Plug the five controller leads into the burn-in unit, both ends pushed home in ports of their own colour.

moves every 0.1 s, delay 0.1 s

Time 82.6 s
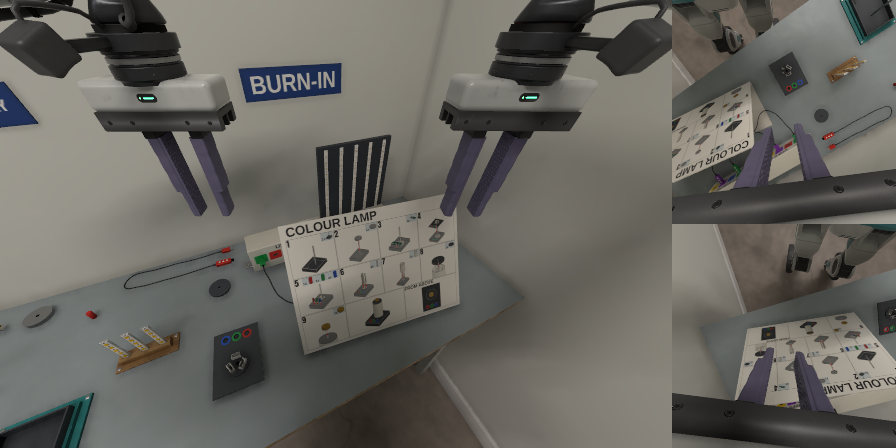C542 R549554319499600499400499500032e606504280 L454554319500600500400500500031e393503274 E500541

B468502427
B466502424
B465503421
B464503419
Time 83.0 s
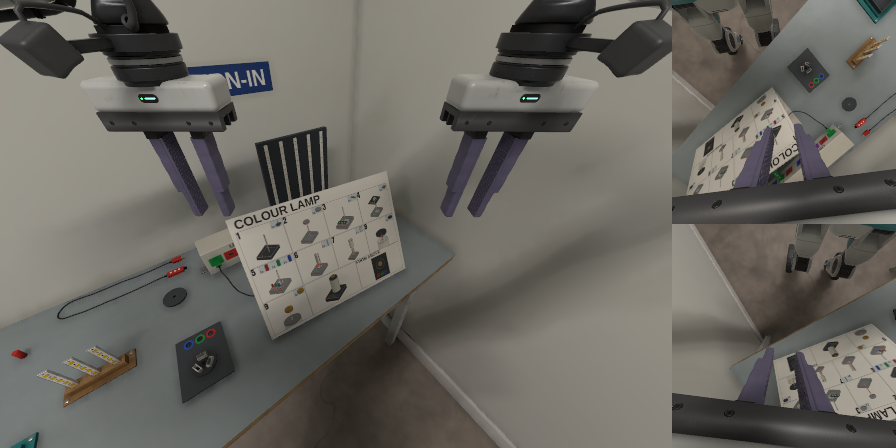C542 R549554319499600499400499500032e608504276 L454554319500600500400500500031e395503276 E500541

B464503418
B464503418
B464503418
B464502419
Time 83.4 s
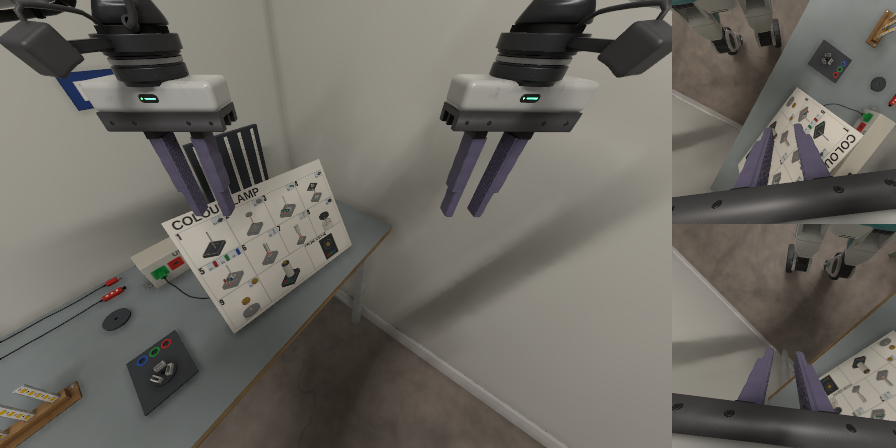C542 R549554319499600499400499500032e606504281 L454554319500600500400500500031e393503274 E500541

B465502421
B466502423
B467503427
B469502431
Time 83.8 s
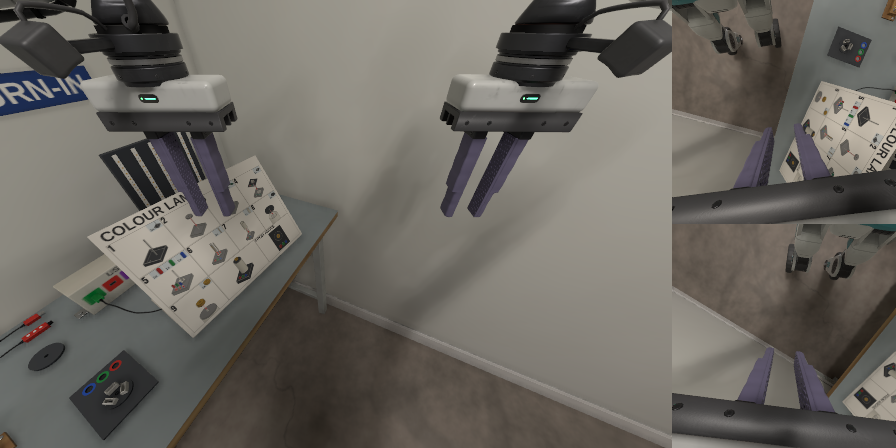C542 R549554319499600499400499500032e608504276 L454554319500600500400500500031e394503276 E500541

B471502435
B474501440
B476501446
L499500500 B479501452
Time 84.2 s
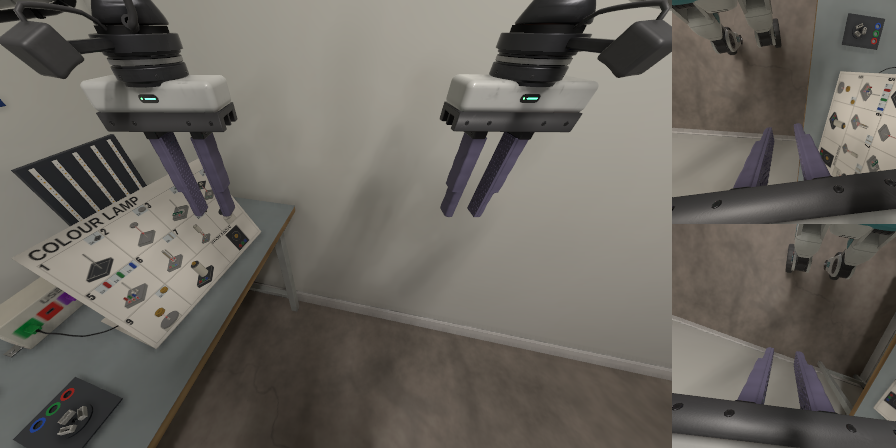C542 R549554319499600499400499500032e608504276 L454554319500600500400500500031e395503276 E500541

R499500500 B482501459
B485501466
R499500501 L499500501 B488500473
B491500481
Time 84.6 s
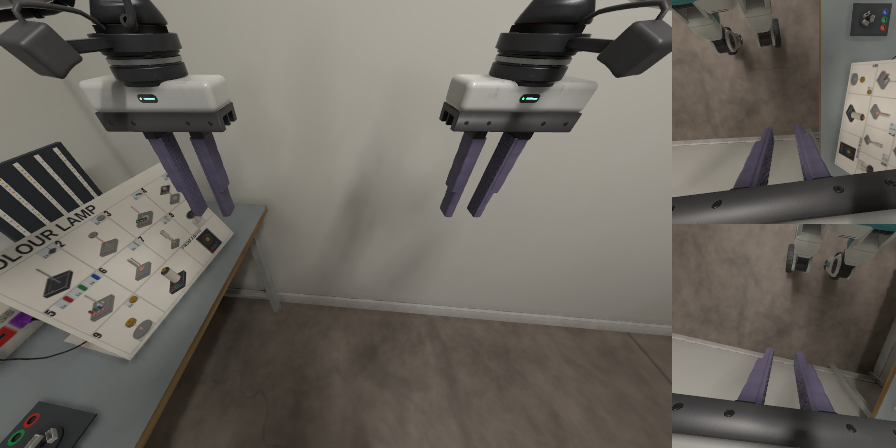C542 R549554319499600499400499500032e607504278 L454554319500600500400500500031e394503275 E500541

B495500489
R499500501 L499500500500499500500 B497500497
B494500506
B485500518
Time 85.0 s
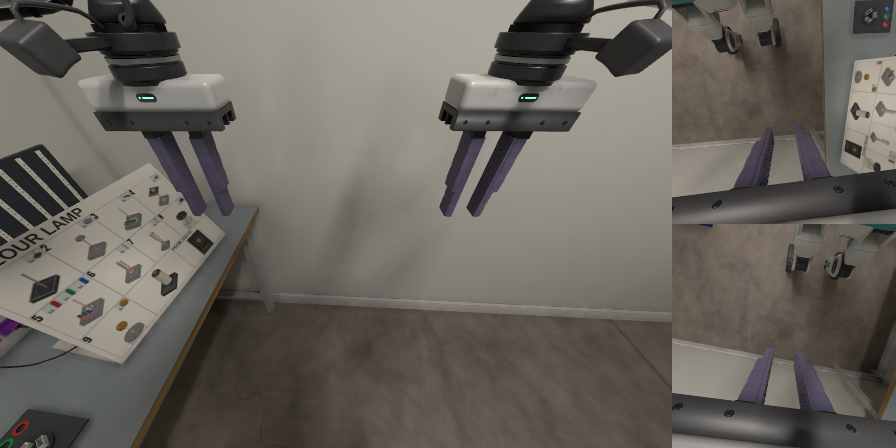C542 R548554319499600499400499500032e608504276 L453554319500600500400500499031e394503275 E500541

B474499530
R499499497501499500500 L498499497 B463498540
R499499498 B454498550
B447498558
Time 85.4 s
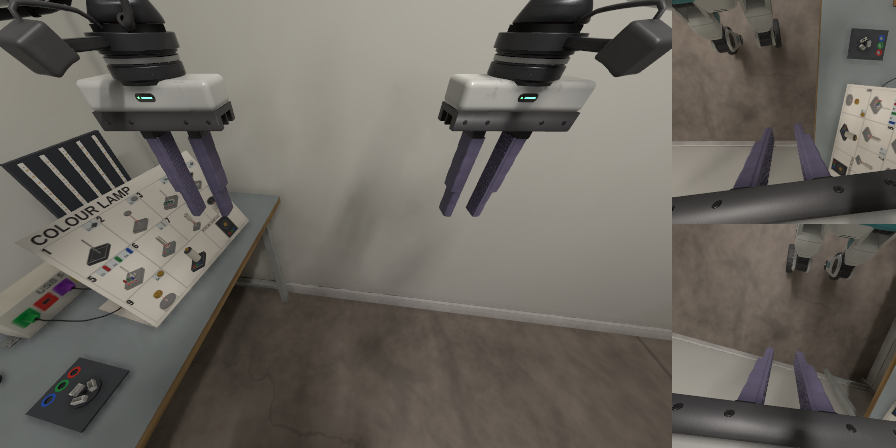C542 R548554319499600499400499499032e609504276 L453554319500600500400500499031e396503280 E500541

R499499500 B441497565
B437496570
R500500499 B435495573
L500500499 B434495574
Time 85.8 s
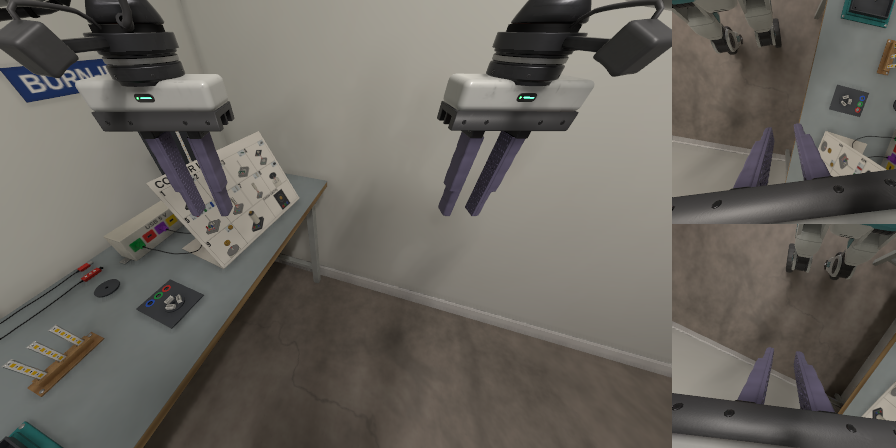C542 R548554319500600500400500499032e610504277 L453554319500600500400500499031e396503282 E500541

B435495573
B438496570
B442497565
R501500501500500500500 B447497559
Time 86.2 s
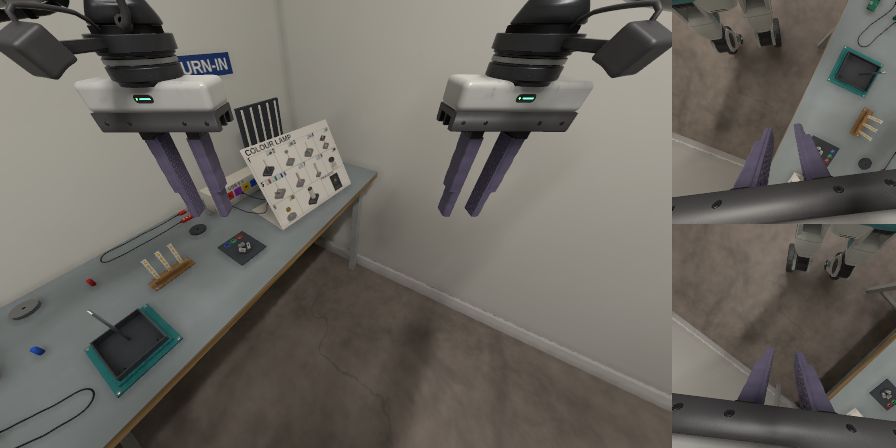C541 R548554319500600500400500499032e609504277 L453554319500600501400500499031e396503281 E500541

L501500501 B455497551
B464498541
L502500502 B473499530
R501501501 B483500519
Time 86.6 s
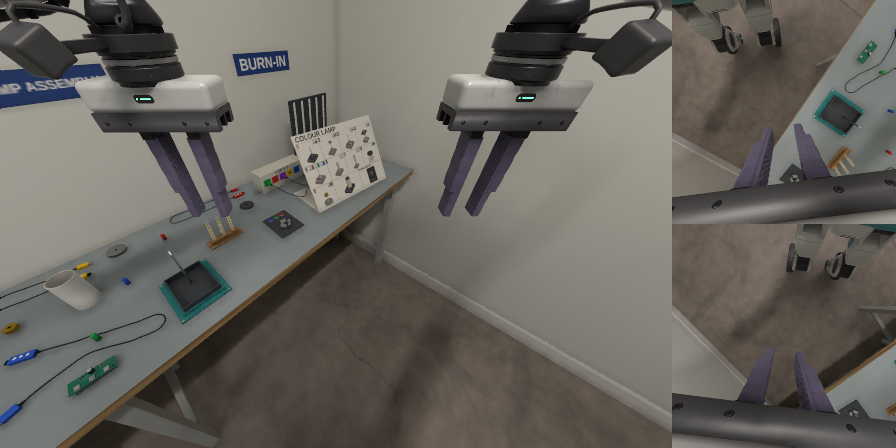C541 R548554319500600500400500499032e608504277 L453554319500600501400500499031e395503278 E500541

B494500508
R502501501 L501501502 B504500506
B514501513
B523501524
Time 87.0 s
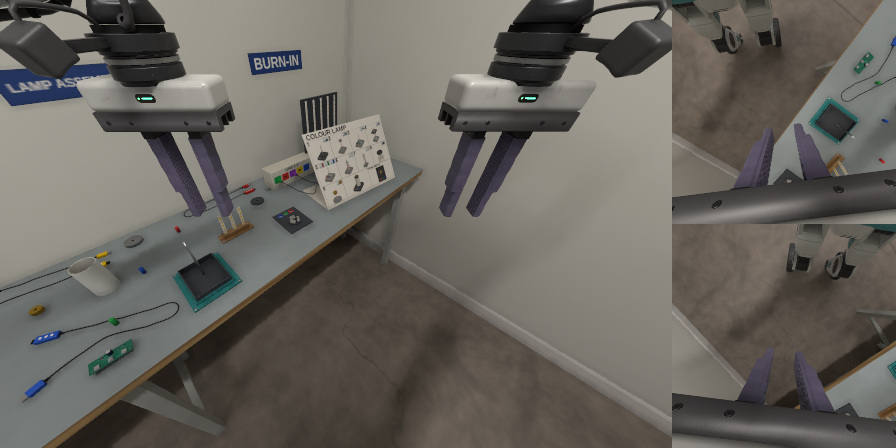C541 R549554319499600500400499499032e608504277 L453554319500600501400500499031e394503276 E500541

R497501502 L498501501 B532501534
B540501543
B547502550
B553503557
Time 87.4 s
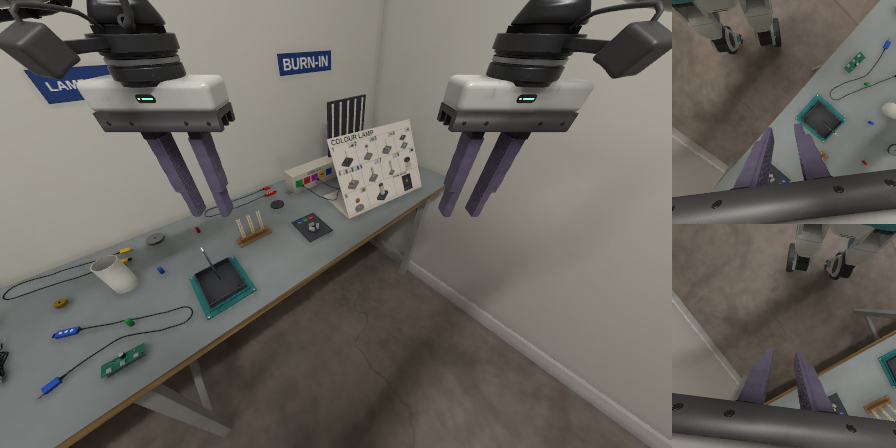C541 R548554319500600500400500499032e607504277 L453554319500600501400500499031e394503276 E500541

L498500500 B558504563
B563504568
B566504571
R499500501 B568505573
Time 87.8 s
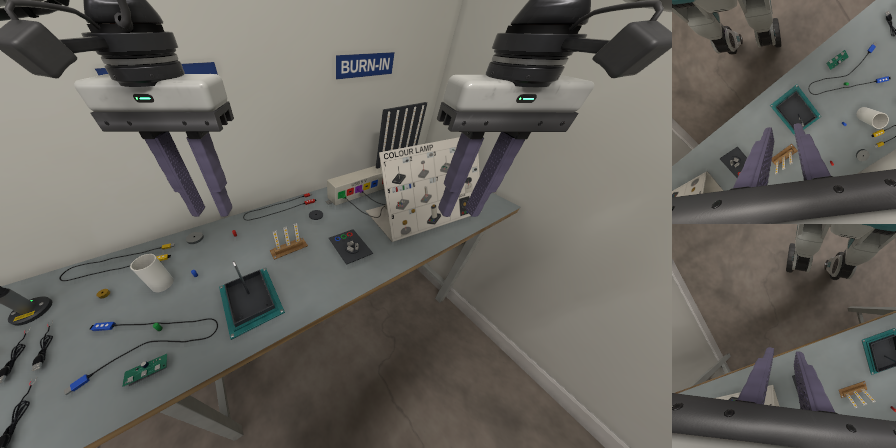C542 R548554319500600500400500499032e608504276 L453554319500600501400500499031e394503275 E500541

B568505573
B567505572
B565504570
B562504567
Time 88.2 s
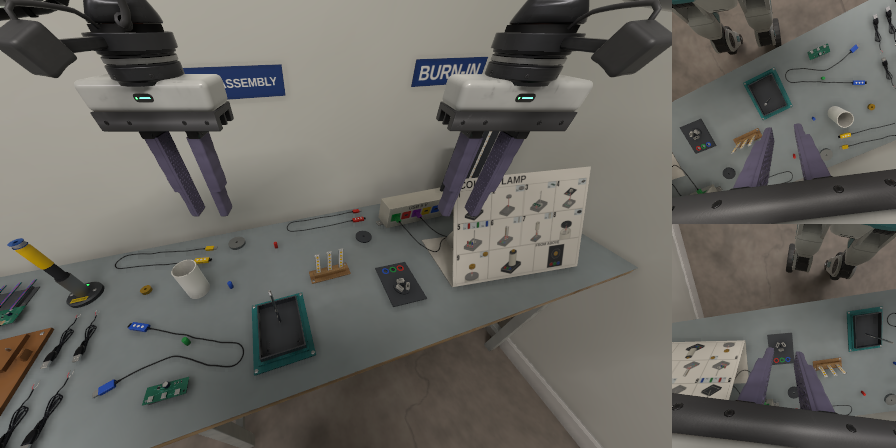C542 R548554319500600499400500499032e609504270 L453554319500600500400500499031e396503274 E500541

B558503562
R500499499 B552503555
L500500499 B545502548
B537501540
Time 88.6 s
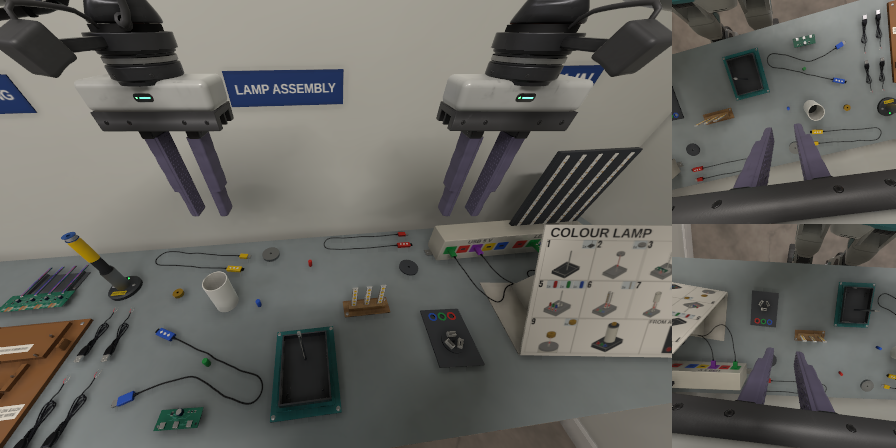C542 R548554319500600499400500499032e608504276 L453554319500600500400500499031e394503275 E500541

B529501531
L501499499 B520501522
R501500498 B511500512
L501499499
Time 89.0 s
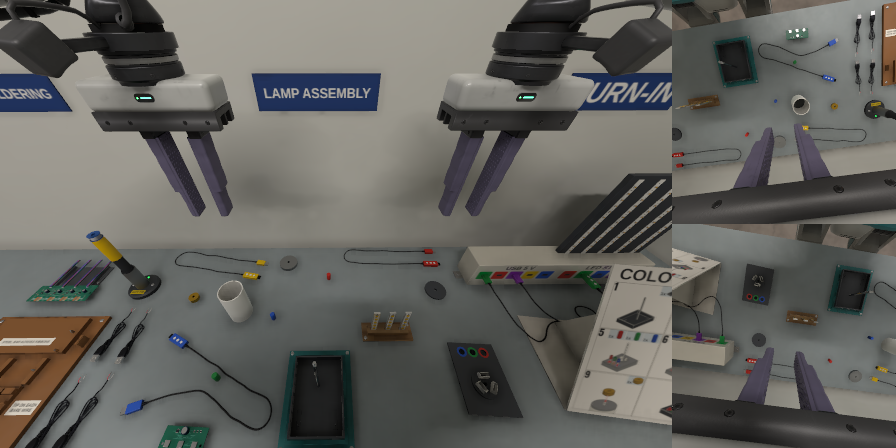C542 R548554319500600499400500499032e608504276 L453554319500600500400500499031e394503275 E500541

hold
hold
hold
hold
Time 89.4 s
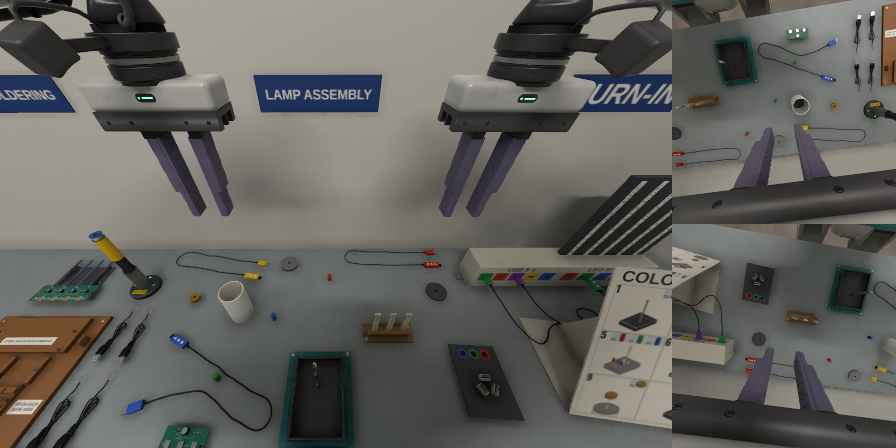C541 R548554319500600500400500499032e608504276 L453554319500600500400500499031e394503276 E500541

hold
hold
L501500500
L504502499499501498500
L512506497497502494500
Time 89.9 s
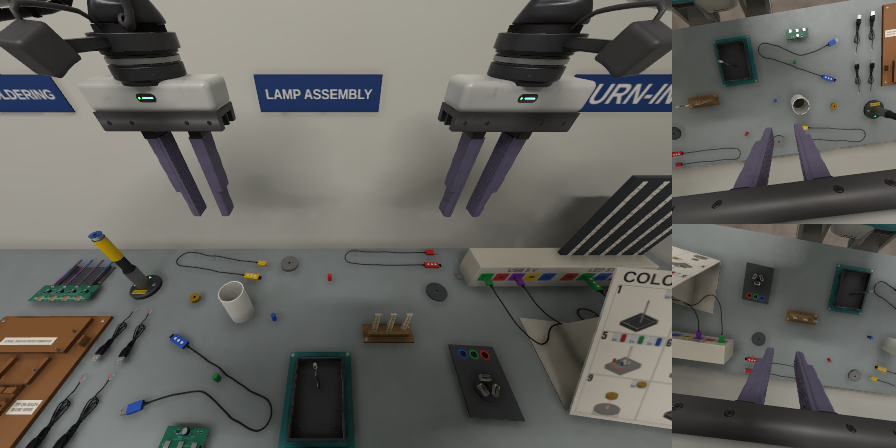C542 R548554319500600500400500499032e608504276 L454554319500600500400500500031e394503276 E500541

L521510494496502489500e497505501
L530512491494503485500e497505500
L539511489492503481500e496509502
L546509488491502476500e495512503
